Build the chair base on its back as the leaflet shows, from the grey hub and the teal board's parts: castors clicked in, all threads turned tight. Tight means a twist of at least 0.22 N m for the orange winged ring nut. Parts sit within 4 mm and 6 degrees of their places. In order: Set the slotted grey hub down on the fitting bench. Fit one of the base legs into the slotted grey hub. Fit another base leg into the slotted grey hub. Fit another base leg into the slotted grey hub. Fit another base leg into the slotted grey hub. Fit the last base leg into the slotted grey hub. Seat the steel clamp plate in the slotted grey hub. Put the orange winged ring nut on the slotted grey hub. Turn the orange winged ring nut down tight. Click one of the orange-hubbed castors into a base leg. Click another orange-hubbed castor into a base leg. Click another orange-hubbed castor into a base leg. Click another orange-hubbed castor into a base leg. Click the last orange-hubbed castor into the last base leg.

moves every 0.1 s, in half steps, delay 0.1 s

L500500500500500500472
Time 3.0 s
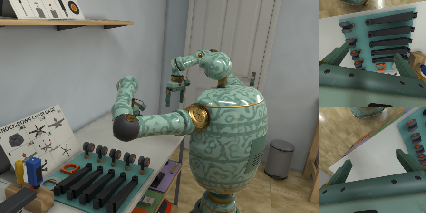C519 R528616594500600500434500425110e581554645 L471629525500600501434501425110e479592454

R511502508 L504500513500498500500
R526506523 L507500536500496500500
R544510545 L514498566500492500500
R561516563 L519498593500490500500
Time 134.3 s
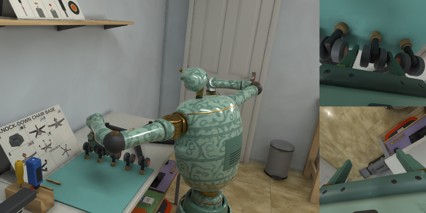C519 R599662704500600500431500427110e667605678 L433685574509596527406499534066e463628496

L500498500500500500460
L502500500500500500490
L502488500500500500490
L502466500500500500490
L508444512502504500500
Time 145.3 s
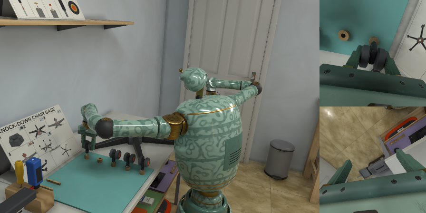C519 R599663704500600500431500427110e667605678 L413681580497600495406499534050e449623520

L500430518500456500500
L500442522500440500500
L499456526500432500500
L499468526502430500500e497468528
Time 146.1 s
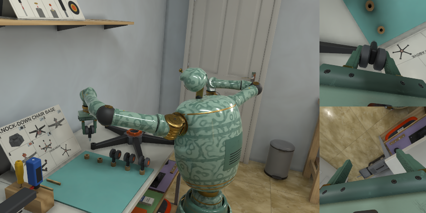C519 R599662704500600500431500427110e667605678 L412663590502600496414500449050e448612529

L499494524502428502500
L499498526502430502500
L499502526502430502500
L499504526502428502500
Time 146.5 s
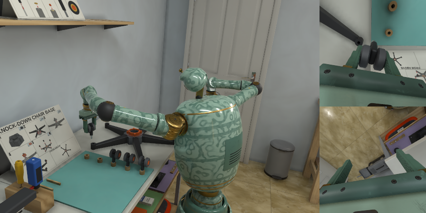C519 R599662704500600500431500427110e667605678 L412663596503600498452500412050e448609534

L499506526502428502500
L499510526501430504500
L499516524501430504500
L497520524502430502500
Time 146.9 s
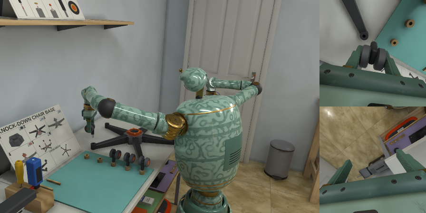C519 R599663704500600500431500427110e667605678 L411665601502600500504500400050e448607539

Re500498500 L498524522500436502500e496512522
L499526518500444502500e493522517
L500530512500458502500
L499532506502476502500
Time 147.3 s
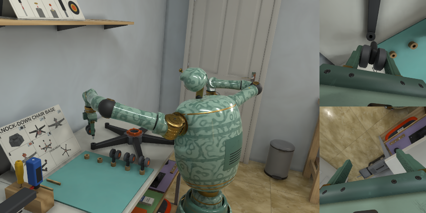C519 R599663704500600500431500427110e667605678 L411670606501600500547499412050e447608544

L500524502
L500512500500498500500
hold
hold
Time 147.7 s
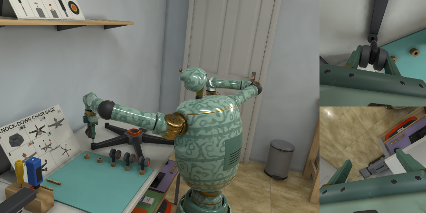C519 R599662704500600500431500427110e667605678 L411675607501600500553500415050e446611544

L502498498
hold
hold
L500508502502498500500
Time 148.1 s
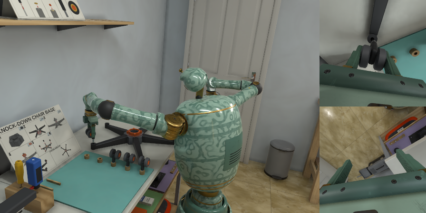C519 R599662704500600500431500427110e667605678 L411675607501600500553500415050e446611544

L499518506504498499500
L499524504
L500522502
L500512500
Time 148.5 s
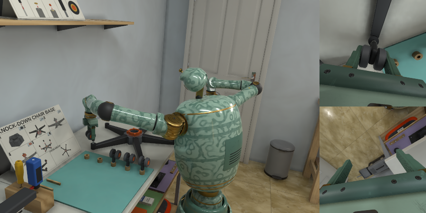C519 R599663704500600500431500427110e667605678 L410679608501600502554501416050e446613545

hold
hold
L502508498
L502518498
L500526500
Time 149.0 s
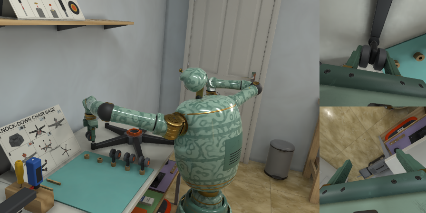C519 R599662704500600500431500427110e667605678 L411681608501600502554501416050e446614545

L500524500
L502526498
L500532498
L500532500498498500500
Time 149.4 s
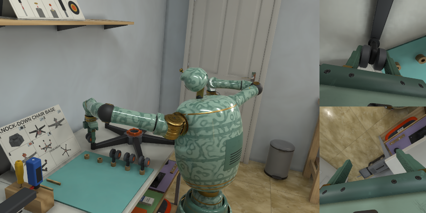C519 R599662704500600500431500427110e667605678 L411683608501600503554502416050e445615545

L500528500
L500516500
L500502500
L500500500
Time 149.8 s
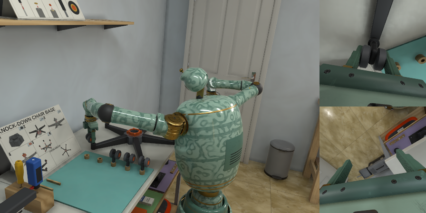C519 R599663704500600500431500427110e667605678 L411683608501600502554501416050e445615545

hold
hold
hold
L500500500500500500516
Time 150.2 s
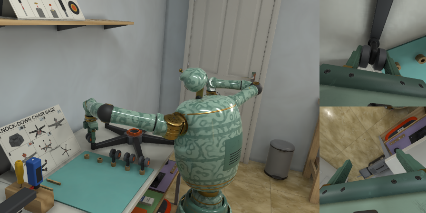C519 R599662704500600500431500427110e667605678 L411683608501600502554501416050e445615545

hold
hold
hold
L502494498
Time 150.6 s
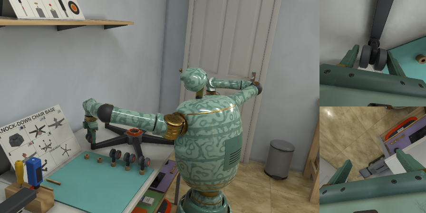C519 R599662704500600500431500427110e667605678 L410684608501600502554501416066e445615545

L500476500
L500454498
L503432493500504500500
L505422483500512500500
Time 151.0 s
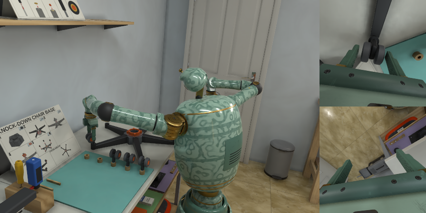C519 R599662704500600500431500427110e667605678 L411677607501600502554501416066e446613544

L515432456500530500500
L524452427498548498500
L531474404498562498500
L533488394499570496500
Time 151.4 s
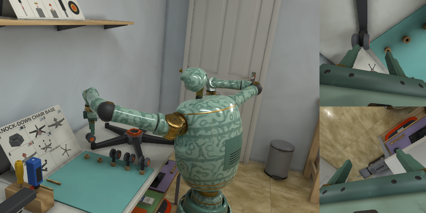C519 R599663704500600500431500427110e667605678 L414664596501600502530501405066e448609534

L536496391499572496500
L536498391499574496500
L536500389498574498500
L536500389496574497500
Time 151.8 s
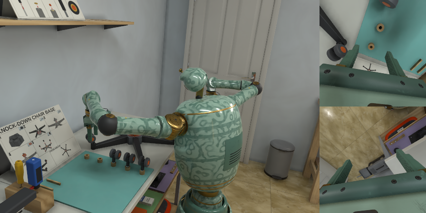C519 R599663704500600500431500427110e667605678 L422663573503600501477502403066e453616512

L536500389496574497500
L536500391496574497500
L536500391496574497500
L534502390496574497500
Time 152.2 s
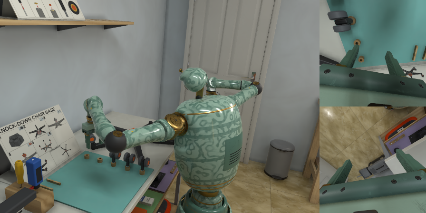C519 R599662704500600500431500427110e667605678 L429663550502600498430500429066e464626494

L534502388496572497500
L534500388496572497500e574530445
L534500388496574497500e579514448
L534500388496574497500e584512453
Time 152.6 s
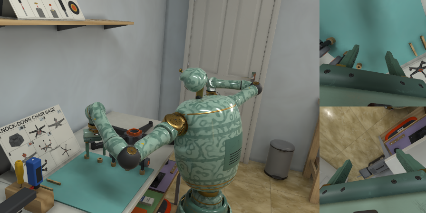C519 R599662704500600500431500427110e667605678 L436663527501600496403500475066e480637482

Re502496500 L534500390496572499500e585514460
Re500498498 L533500394498570500500e584514467
L531500404498564500500e574512478
L526498417496556499500e562512484
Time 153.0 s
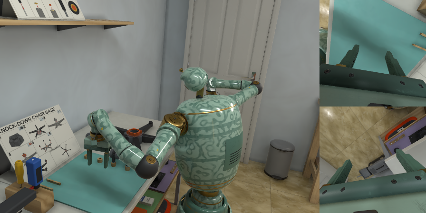C519 R599663704500600500431500427110e667604678 L443664504498600496404499527066e498640473

L520498437496542499500e547506489
L515500456498528500500e530498494
L507500475498514500500e515498497
hold
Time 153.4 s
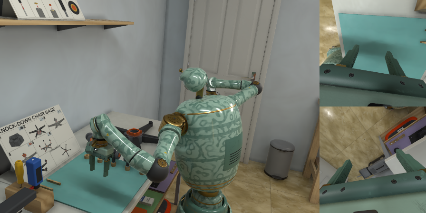C519 R599662704500600500431500427110e667604678 L447663492496600495415500552066e508642471

hold
L500500500500500500500
hold
hold
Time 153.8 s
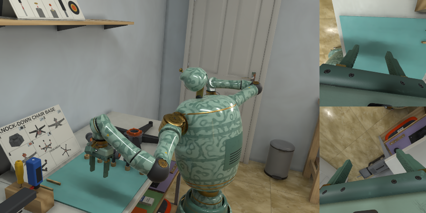C519 R599663704500600500431500427110e667604678 L447664492496600495415500553066e509642471

B502495502
B505486505
B509476508
B513467511
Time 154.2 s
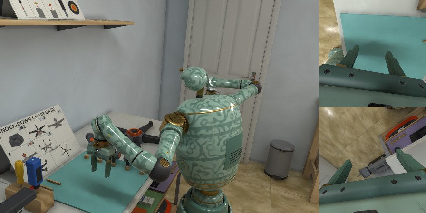C519 R599662708500600500432501427110e667604681 L449664494497600495415500552066e511642473

B516458515
B519451518
B522445519
B523440521
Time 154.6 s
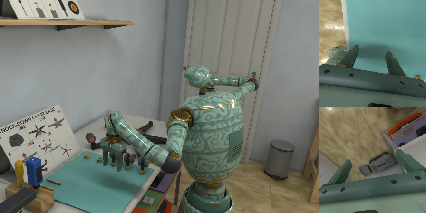C519 R600662727500600500436500424110e669604701 L461664507497600495412500548066e522642487

L500498502 B524438522
B525437522
B525437522
B524439521
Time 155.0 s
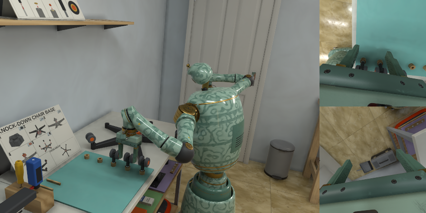C519 R601662755500600500441500420110e671604732 L475663526497600494409500542066e537642509

B522443520
B520449518
B517456516
B514463513
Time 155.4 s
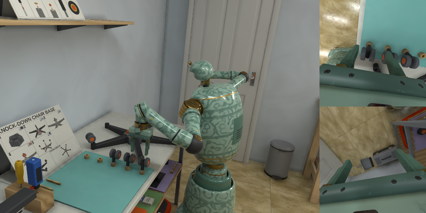C519 R599663779500600500445500416110e671604762 L487663543497600494407500537066e550642531

B510472509
B506483506
B503493503
hold
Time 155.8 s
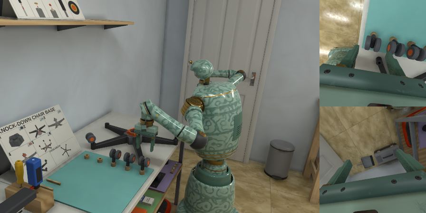C519 R598663789500600500447500415110e670604776 L492663551497600494406500534066e557642542

hold
hold
hold
hold
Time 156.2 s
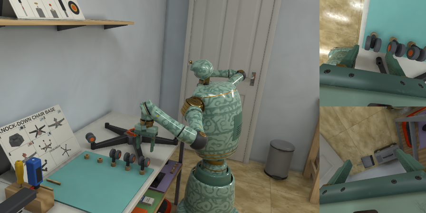C519 R598663789500600500447500415110e670604777 L492663551498600494406500534066e557642542

L503520494
L506540491
L505546493e517530507
L505540497
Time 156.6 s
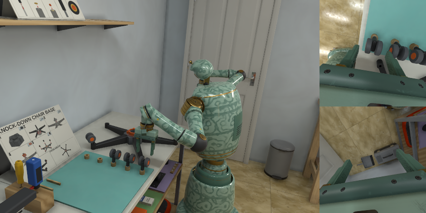C519 R598662789500600500447500415110e670604777 L493669549498600494406500534066e558646543

L502524498
hold
L500500500
hold
L500502500
L497514504
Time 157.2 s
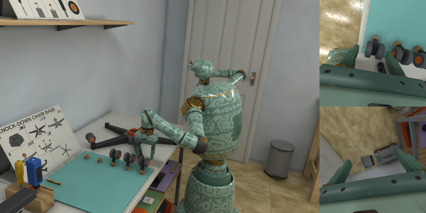C519 R598662789500600500447500415110e670604777 L493673549498600494406500534066e559649544

L493528507e499512504
L493540505e505516505
L497544504e509524508
L500540502e509522508
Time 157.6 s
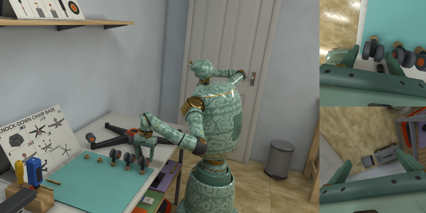C519 R598662789500600500447500415110e670604777 L492679550498600494406500534066e559652545

L500530500e511512504
L500516500
L502506500
hold
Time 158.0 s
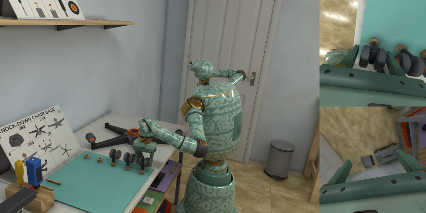C519 R598662789500600500447500415110e670604777 L492686550498600494406500534066e561655546

hold
L500498498500500500460
L500498500500500500460
L500500500500500500460
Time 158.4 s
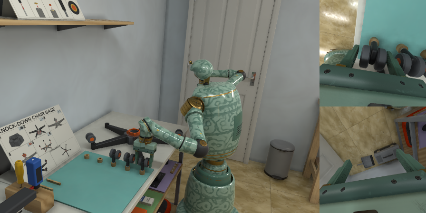C519 R598662789500600500447500415110e670604777 L492686550498600494406500534058e561655546

L500500500502500500490
L500496500502500500490
L502478500500500500490
L502456502500504500500e501442482
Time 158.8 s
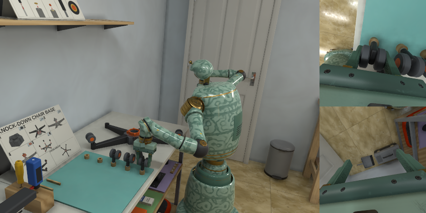C519 R598662789500600500447500415110e670604777 L492686550498600495406499534050e561655546

Re500498500 L500436508500518500500e500424480
L497428514500536498500e493422482
L496436520502554498500e494436489
L495450524502566498500e495452493
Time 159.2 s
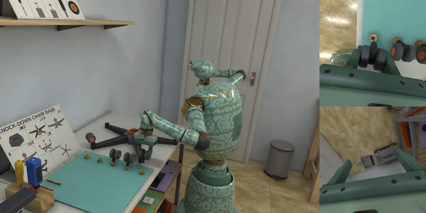C519 R598663789500600500447500415110e670604777 L492673552497600495412500547050e561641542

L497462526502570498500e497462495
L497470526502570498500e494468497
L497478526502572498500e492476498
L495484526500572498500e486484499
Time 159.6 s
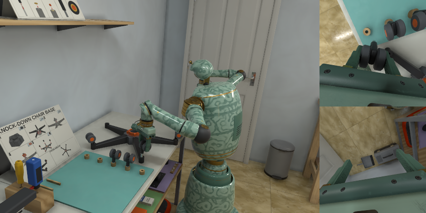C519 R598662789500600500447500415110e670604777 L491665557496600498446500584050e560632541

L497490524500572498500e488490500
L497494524500572498500e488494500
L497498524500572498500e488494500
L497500526500572498500e488496500
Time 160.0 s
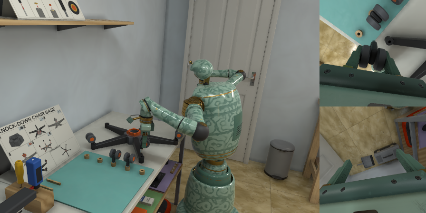C519 R598662789500600500447500415110e670604777 L490662563497600499497500600050e557629541

L497504526501572496500e486498499
L497506526500572498500
L497510524500570498500
L497514524500570498500
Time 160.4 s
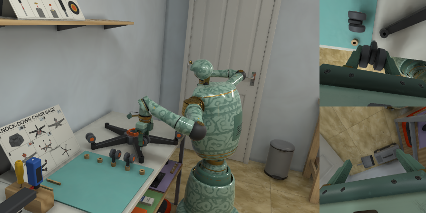C519 R598662789500600500447500415110e670604777 L489663568498600501549500587050e554629541

L497520524500572498500
L497522524500570498500e479534504
L498524520498560500500e483536505
L497526516498550500500e489532504
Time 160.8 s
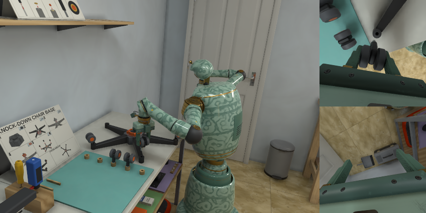C519 R598662789500600500447500415110e670604777 L488667573500600501586500551050e550635541

L498530510500534500500
L499530506500518500500
L502520502
hold
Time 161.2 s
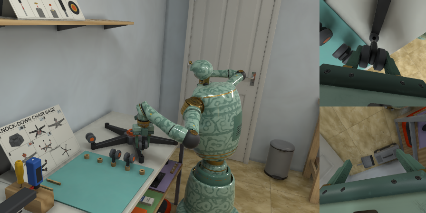C519 R598662789500600500447500415110e670604777 L488674576500600500597500526050e548641542

hold
hold
L500510500
L500520502502502500500
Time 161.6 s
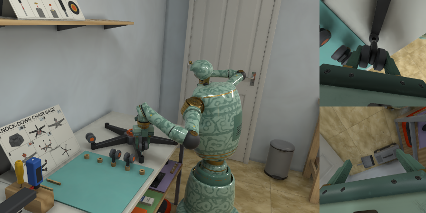C519 R598662789500600500447500415110e670604777 L488675576500600500597500526050e548642542

L500526502
L500524502
L500514500500500502500
hold
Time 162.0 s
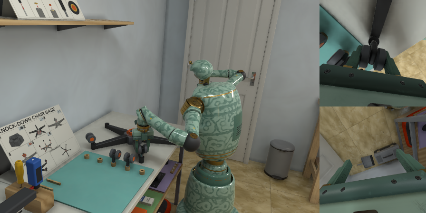C519 R598662789500600500447500415110e670604777 L488680576500600501597500525050e549645543

hold
hold
L500508500e499514504
L502518500
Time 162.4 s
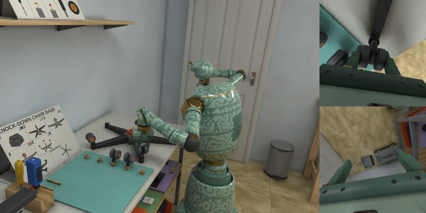C519 R598662789500600500447500415110e670604777 L488681576499600501597501525050e550646543

L500524500
L500526500
L502526498
L500530498
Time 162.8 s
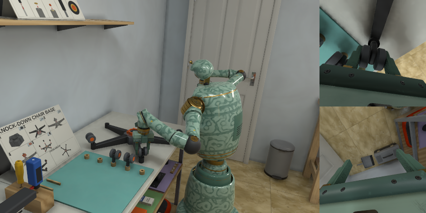C519 R598663789500600500448500415110e670604777 L488684576498600501597502525050e550650544

L500530500
L500528498
L500512498e503514505
L498500498
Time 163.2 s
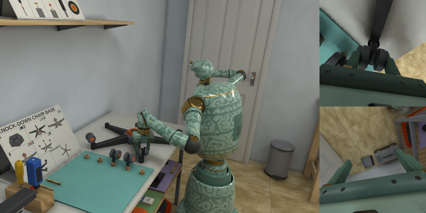C519 R598663789500600500447500415110e670604777 L488684576499600501597501525050e550650544

L500496500
L500496500
hold
hold
